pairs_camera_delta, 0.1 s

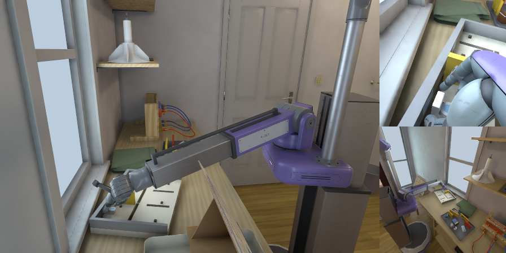R -332 324 972, -51 80 31, 10 -31 95, 22, tips 15 19 122, 15 76 123, 7 37 86, -9 32 78, -18 32 70. Base. Camera 1471, 1 -95 -30

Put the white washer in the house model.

position x=+0 y=-6 z=-2 grip=-1 thumb thumb_x=+0 thumb_y=+0 thumb_z=+0 index index_x=+0 index_y=+0 index_z=+0 middle middle_x=+0 middle_y=+0 middle_z=+0 ring ring_x=+0 ring_y=+0 ring_z=+0 little little_x=+0 little_y=+0 little_z=+2 | base forward=+0 left=+0 turn_left=+0.0
